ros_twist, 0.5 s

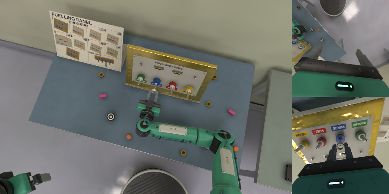R 651 -276 194, 73 -61 -30, 64 77 0, 25. L 442 239 633, 0 0 -100, 0 100 0, 110. Base. Camera 371 -102 1324, 24 -11 -97, -42 -91 0

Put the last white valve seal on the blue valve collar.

right_twist: {linear: {x: 0.061, y: -0.052, z: -0.026}, angular: {x: 0.00, y: 0.00, z: 0.00}}
right_gripper: {position: 0.000}
left_twist: {linear: {x: 0.000, y: -0.001, z: 0.000}, angular: {x: 0.00, y: 0.00, z: 0.00}}
left_gripper: {position: 0.110}
cmd_vel: {linear: {x: 0.000, y: 0.000}, angular: {z: 0.000}}
